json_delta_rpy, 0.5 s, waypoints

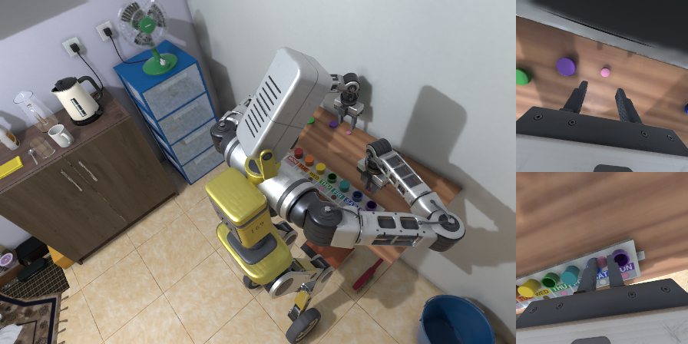R 370 -144 77, 0 0 -100, -10 -100 0, 19. L 568 143 71, 0 0 -100, 7 -100 0, 51. Base. Camera -236 -494 1047, 29 56 -78, 78 -61 -15

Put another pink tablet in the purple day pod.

{"right": {"position": {"x": -26.5, "y": -33.8, "z": -28.6}, "rotation": {"roll": -0.1, "pitch": 0.3, "yaw": 0.0}, "grip": 0.15}, "left": {"position": {"x": 15.2, "y": -2.7, "z": -14.3}, "rotation": {"roll": 0.2, "pitch": -0.5, "yaw": 0.0}}}
